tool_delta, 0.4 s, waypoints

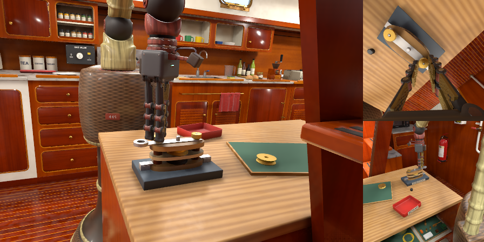R -44 169 556, -1 100 0, -38 -1 -93, 24. Base. Camera 285, 1 25 97, 100 -6 0

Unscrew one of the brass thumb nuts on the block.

R500500500500500388490 B500500500
